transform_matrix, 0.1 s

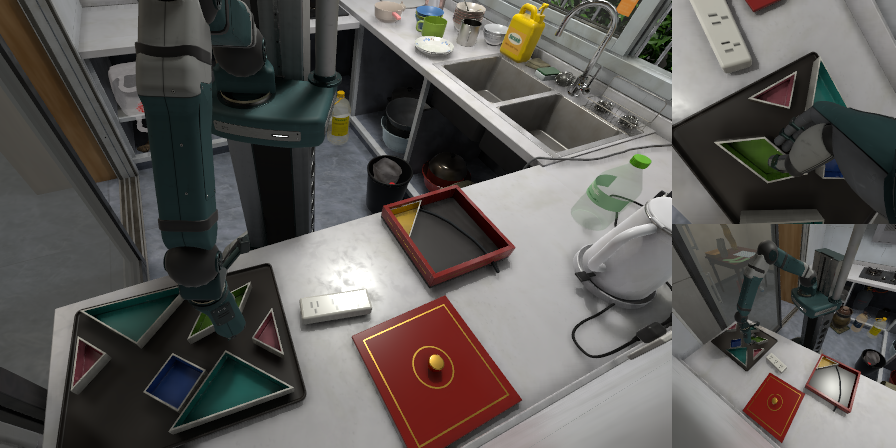R 517 70 833, -44 -41 -80, 58 55 -60, 17, tips 15 31 125, 21 63 126, 5 63 126. Base. Camera 809 308 1494, -65 -6 -76, -15 99 5
matrix: -0.686 0.580 -0.439 0.517 0.727 0.548 -0.413 0.070 0.001 -0.603 -0.798 0.833; gripper: 0.017; thumb: 0.015 0.031 0.125; index: 0.021 0.063 0.126; middle: 0.005 0.063 0.126
base: 0.000 0.000 0.000

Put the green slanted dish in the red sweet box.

matrix: -0.687 0.581 -0.437 0.517 0.727 0.549 -0.413 0.071 0.000 -0.602 -0.799 0.815; thumb: 0.015 0.030 0.125
